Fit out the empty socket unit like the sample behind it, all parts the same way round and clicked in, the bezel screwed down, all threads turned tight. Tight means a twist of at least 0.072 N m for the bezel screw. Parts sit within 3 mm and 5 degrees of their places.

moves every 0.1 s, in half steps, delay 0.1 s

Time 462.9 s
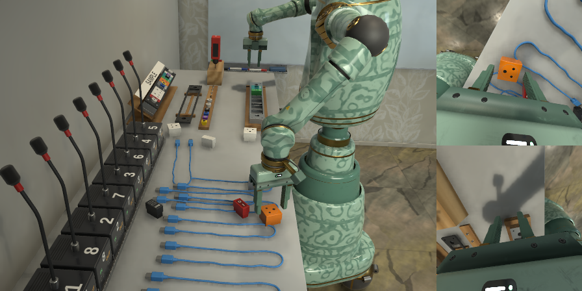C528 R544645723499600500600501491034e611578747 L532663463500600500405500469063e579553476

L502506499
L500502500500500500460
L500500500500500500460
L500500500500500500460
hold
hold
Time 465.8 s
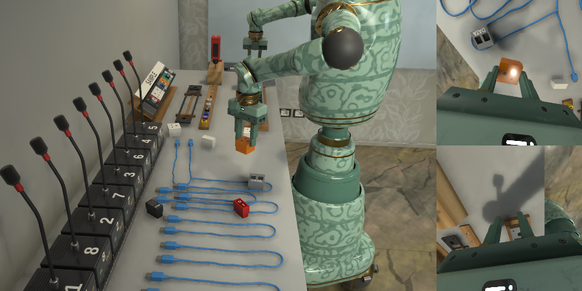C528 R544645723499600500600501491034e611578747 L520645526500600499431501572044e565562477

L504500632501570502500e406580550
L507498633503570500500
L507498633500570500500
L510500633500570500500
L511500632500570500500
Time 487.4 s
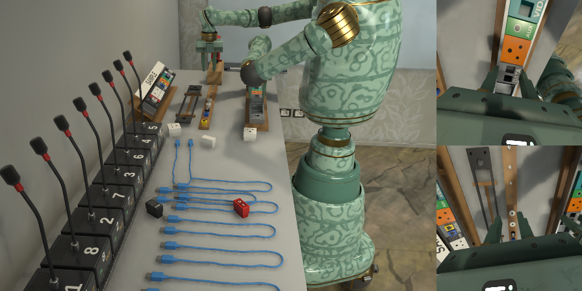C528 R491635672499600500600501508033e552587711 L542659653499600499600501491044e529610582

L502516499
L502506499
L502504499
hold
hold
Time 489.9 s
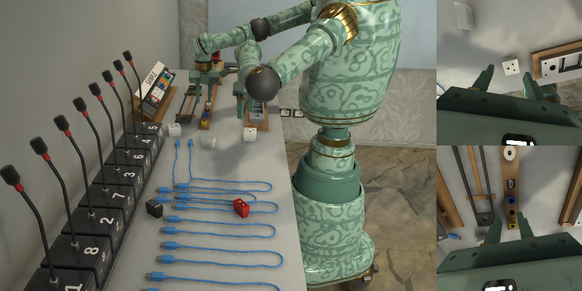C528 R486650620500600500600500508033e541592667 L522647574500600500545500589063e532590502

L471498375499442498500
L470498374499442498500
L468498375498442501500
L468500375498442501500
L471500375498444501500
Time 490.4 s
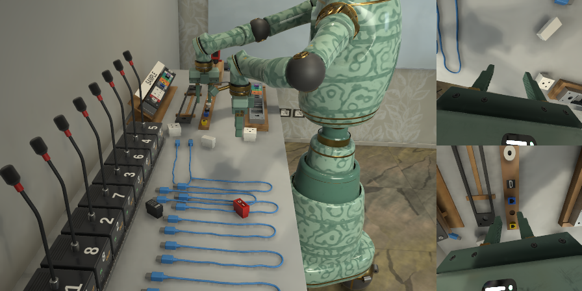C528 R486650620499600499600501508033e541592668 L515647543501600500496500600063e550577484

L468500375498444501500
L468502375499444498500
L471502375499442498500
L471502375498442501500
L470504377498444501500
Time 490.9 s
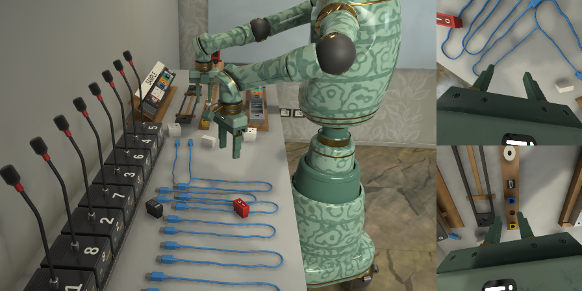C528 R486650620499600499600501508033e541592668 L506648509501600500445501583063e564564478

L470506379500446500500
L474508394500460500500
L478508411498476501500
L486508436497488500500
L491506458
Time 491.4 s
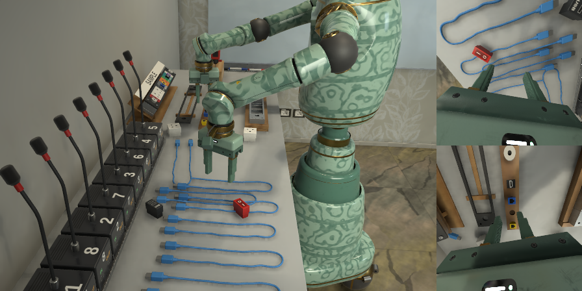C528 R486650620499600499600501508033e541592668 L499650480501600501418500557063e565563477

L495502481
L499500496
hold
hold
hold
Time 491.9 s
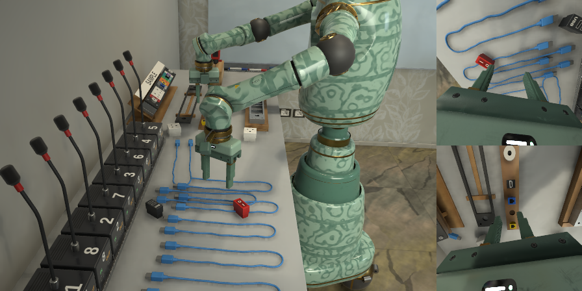C528 R486650620499600499600501508033e541592668 L498651476501600500418501557063e563564478

hold
B500502499
B498508495
B496516489
B495524484
B493531480
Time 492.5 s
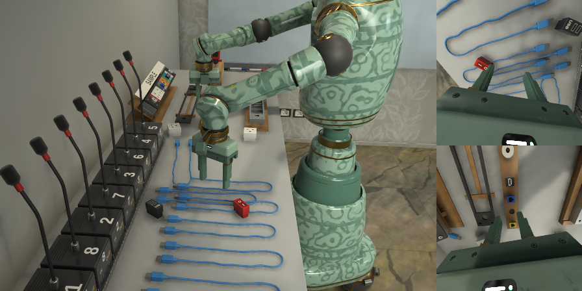C528 R486650618499600499600501506033e542592665 L495650474501600499419501559063e561564475

B492535477
B492537475
B492538475
B492536476
B493532479
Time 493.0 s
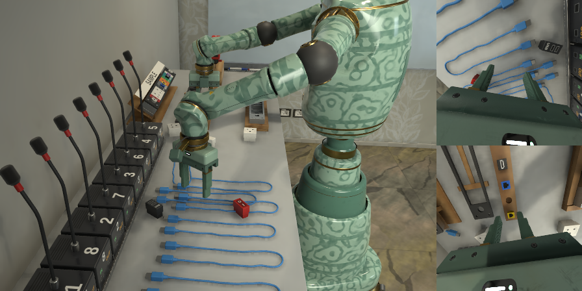C528 R487650609499600500600501497033e546592652 L483651465501600500425501566063e549564461

B495527483
B496520487
B497511492
hold
hold
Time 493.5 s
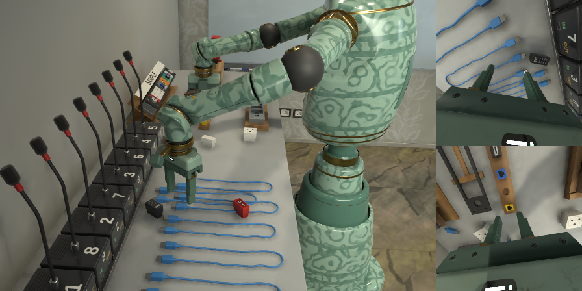C528 R486650604499600500600501492033e548592643 L475651460501600500428501570063e540564452

hold
hold
hold
hold
hold
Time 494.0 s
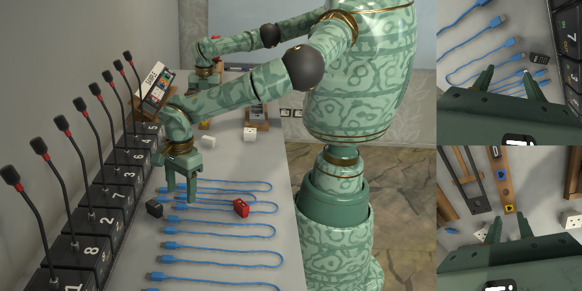C528 R487650605499600500600501492033e548592643 L475651461501600500428501569063e540564452

R501514502 L487494506
R500528503 L468490514
R500530503 L447496524
R501522502 L433506530
R501512502 L437520527498502501500
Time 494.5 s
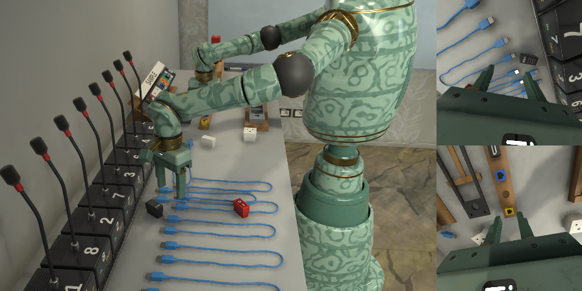C528 R487655605499600500600500491033e549594642 L467650464501600500428501570063e536569454

L447528524
L466526515
L482522510
L493512504
hold
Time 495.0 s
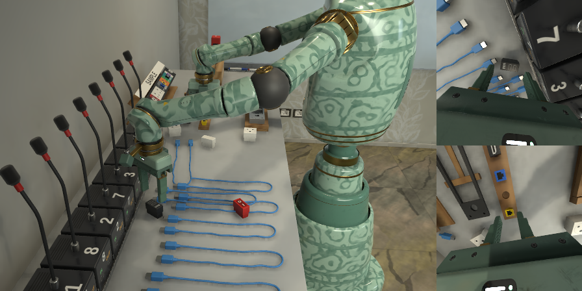C528 R487657605499600500600501492033e549594642 L457656469501600499429502570063e525579463

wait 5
L502498499
hold
hold
hold
R502512499 L501512502500494500500
R500526497 L503526503501488502500
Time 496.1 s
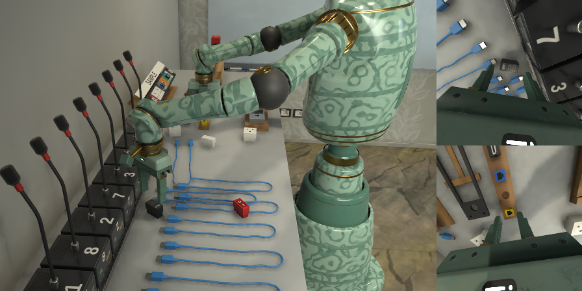C528 R487657605499600500600501492033e549594642 L456657469501600499428501570063e525579463

R502530499 L503532500
R502526499 L502528499500498500500
R501520502500500500500 L501520502
R500514500 L500512500
R500508500 L500506500
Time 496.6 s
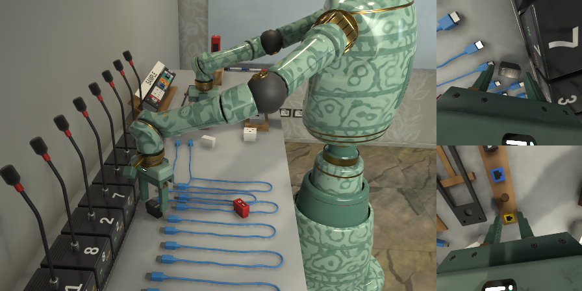C528 R487664605500600499600500491033e550597639 L457664469501600499425501566063e524583465

R500502500500500500467 L501502502500500500460
L501500502500500500460
L500500500500500500460
L500500500500500500490
L500500500500500500490
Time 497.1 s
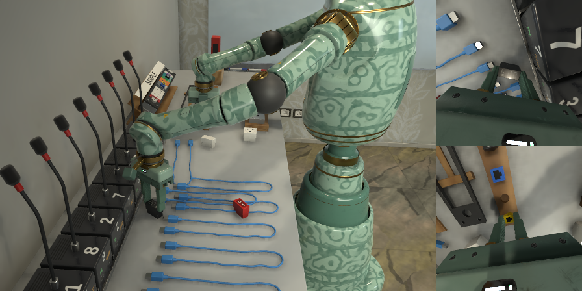C528 R487665605500600499600500491019e550597638 L457665469501600499425501566044e524583465

L500500500500500500490
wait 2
R503496500
R503480500
R504460505
R525446524
R550442547
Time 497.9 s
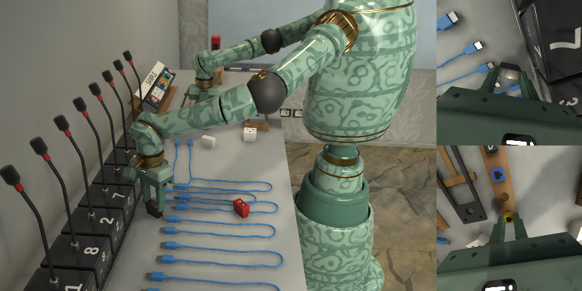C528 R487660605499600499600501491019e550596641 L457665469501600499425501566044e524583465

R572450567e532496622
R585462577
R591474583
R592482585
R595488585
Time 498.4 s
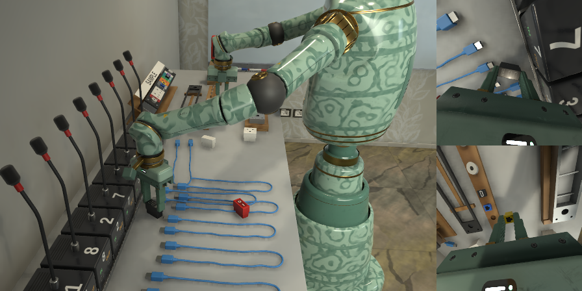C528 R506648623498600500600502492019e560595672 L457665469501600499425501566044e524583465

R595494585
R592498585
R589502582
R577506571e589500553
R564510558
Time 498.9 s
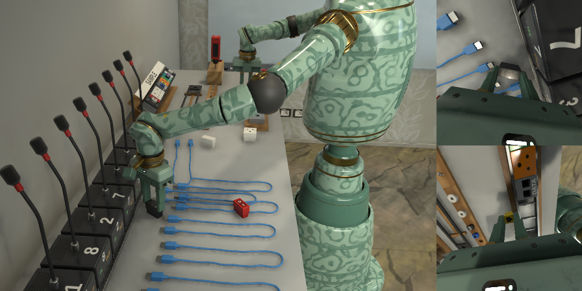C528 R530646646499600500600501492019e583593696 L457665469501600499425501566044e524583465

R546512542
R529510525
R513506513
R504502505
hold
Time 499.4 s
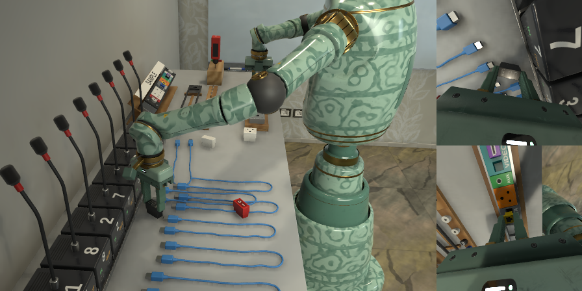C528 R541649656499600500600501492019e597593702 L457665469501600499425501566044e524583465

hold
R500506500
R500514500
R502516499
R503512500
R501508502
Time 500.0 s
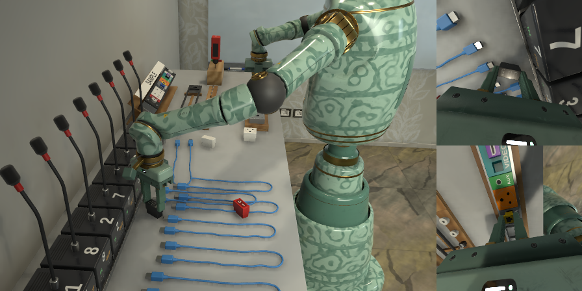C528 R541651656500600500600500492019e597595702 L457665469501600499425501566044e524583465

R500508500
R500508500
R500508500
R500506500
hold
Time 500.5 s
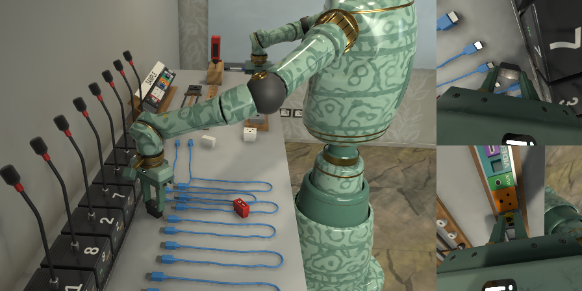C528 R541653656499600500600501492019e598596701 L457665469501600499425501566044e524583465

hold
hold
R500512500
R500520500
R500522500
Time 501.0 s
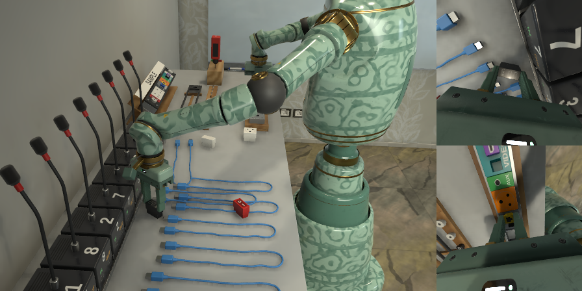C528 R541655656500600500600500492019e598596701 L457665469501600499425501566044e524583465

R500524500
R500526500
R500524500
R500516500
R501506502
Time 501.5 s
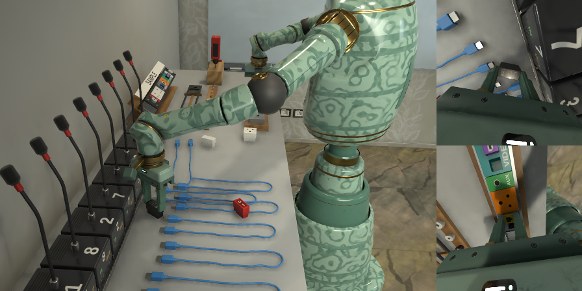C528 R541656656499600500600501492019e598597701 L457665469501600499425501566044e524583465

R500504500
hold
R500504500
hold
R500504500499500498514 L501496502
L504480507
L510464518
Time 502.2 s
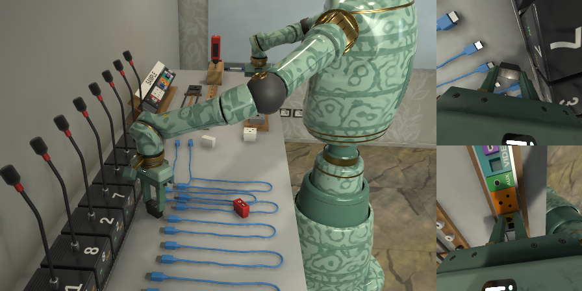C528 R541656656500600500600500492033e598597701 L457664469501600499425501566044e525582464

R503500500 L526456546501496502500
R503496500 L543458579500492500500
R503480500 L554466598502488499500
R500456503500500500530 L557472609502486499500
R505428512 L560480612502486499500
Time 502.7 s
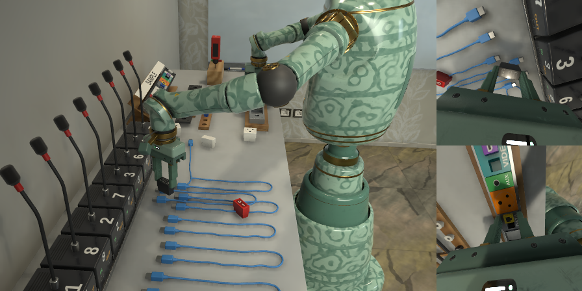C528 R541655656500600499600500492033e598596701 L465654485500600499421500562044e529576459

R513408525 L561482613502486499500
R527406551 L561486613502486499500
R536418571 L559488615502486499500e474514522
R540444576 L561488616502486499500
R538470570498500501500 L559488615500486500500
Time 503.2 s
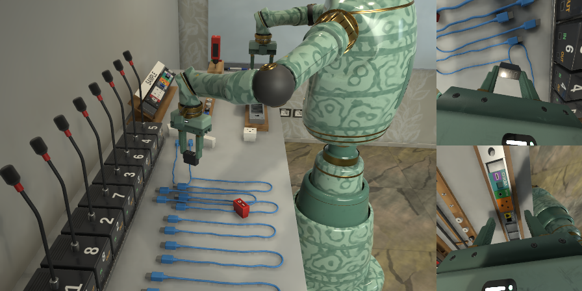C528 R546633666499600500600500492063e605582708 L481650515500600500414500551044e527577461

R528492552 L560492612500486500500
R518504534 L560494612502486499500
R507504518 L558494613502486499500
L558494613502486499500
L558496613500486500500
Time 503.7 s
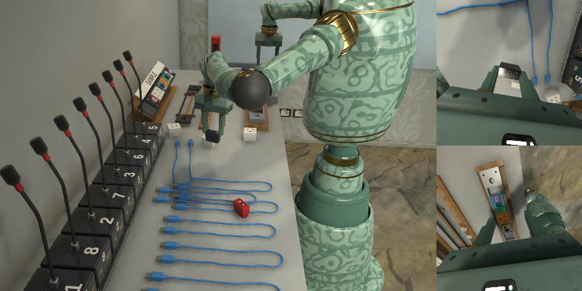C528 R553630678499600499600501492063e618578711 L497647546499600500408500539044e515586476

L560496612500484500500
L561496613502484499500
L561498613502486499500
L558498613502486499500
L558498613502486499500
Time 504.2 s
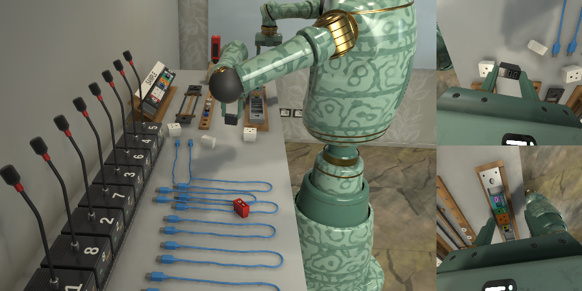C528 R553630678499600499600501492063e618578711 L513646577499600499404500527044e502592506

L560500612500486500500e502508626
L560502612501486502500e515510623
L560504612503486500500e524508619
L557504609503486500500e533506614
L550506597502490499500
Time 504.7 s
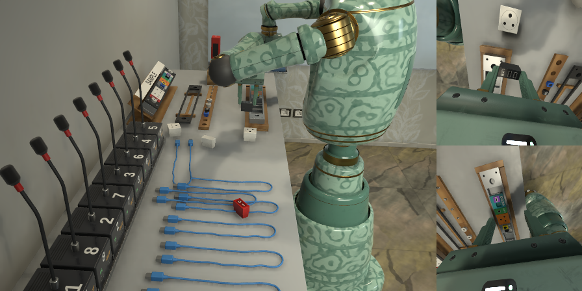C528 R553630678499600499600501492063e618577711 L529647608499600499401499514044e504593541

L541508580502494499500
R502500499 L530506558
L521504537503498500500
L508504516
L501502504
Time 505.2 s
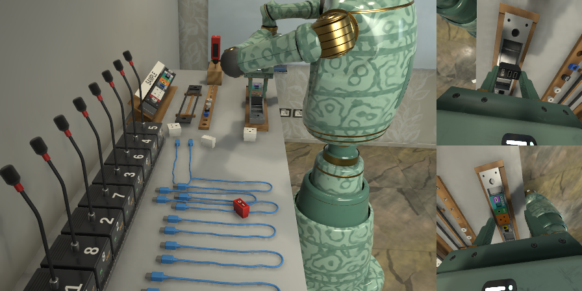C528 R553630678499600499600501492063e618577711 L539648628499600499400499509044e512594561

hold
hold
L503500519
L505502540503500500500
L508504559504500499500
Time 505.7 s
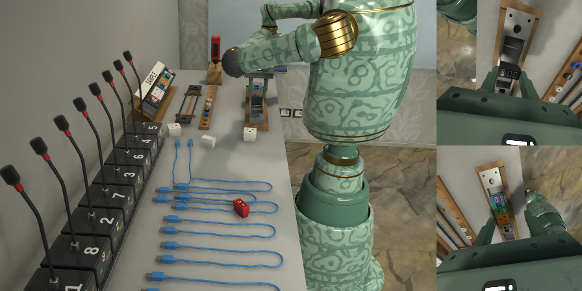C528 R553630678499600499600501492063e618577711 L540649630499600500400499508044e513594562

L507506565504500499500
L504510551504500499500
L501512533
L502516514
L501520504
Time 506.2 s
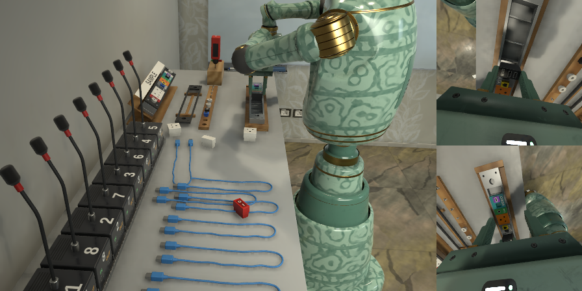C528 R553630678499600499600501492063e618577711 L541651644500600502400500508044e522595572

L500516500
L500512500
L500510500
L500512503
L501518502
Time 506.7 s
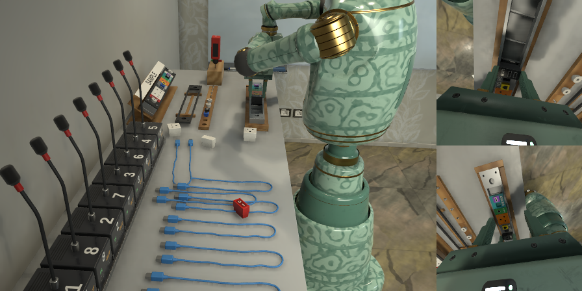C528 R553630678499600499600501492063e618577711 L541655644500600503400500508044e523597572

L500526500501500502500
L500534500
L500542500
L500546500
hold
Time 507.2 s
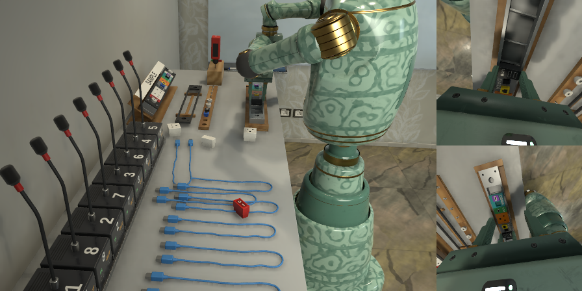C528 R553630678499600499600501492063e618577711 L541659644499600503400499509044e525599573

L500516500
L500506500
L500504500
hold
hold
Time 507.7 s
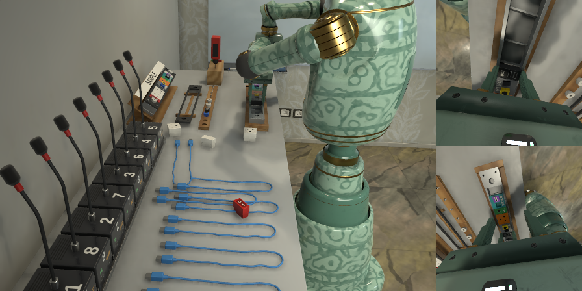C528 R553630678499600499600501492063e618577711 L541659644499600502400499509044e525599572

hold
L500504500502500499514
hold
hold
hold
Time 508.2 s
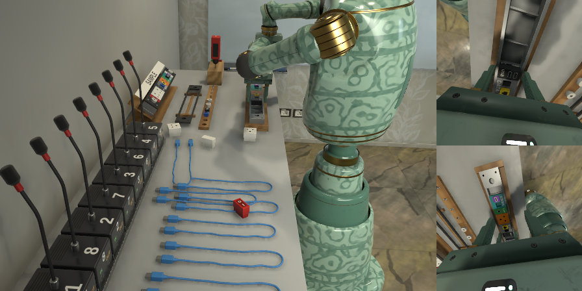C528 R553630678499600499600501492063e618577711 L541660645500600503400499509058e525599572

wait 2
L500500500
L500488500
L500474500
L502462499498500501500
L500458497496500501500e496482508
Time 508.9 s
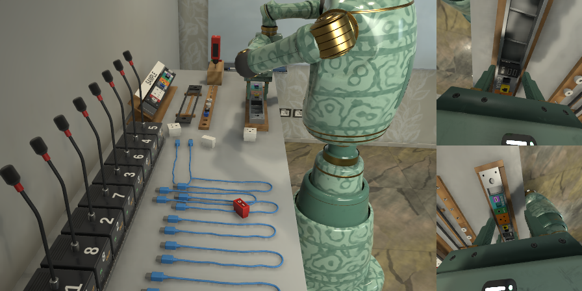C528 R553630678499600499600501492063e618577711 L541656645500600503400499509058e524598572

L499464498494500500500
L500476500
L502488499
L502496499498500501500
hold
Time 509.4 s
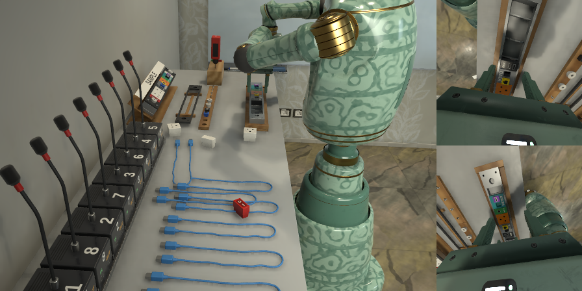C528 R553630678499600499600501492063e618577711 L541649644500600500400500509058e523594574

hold
L499512498500500500460
L499524498502500499460
L500528500502500499460
L500524500500500500478
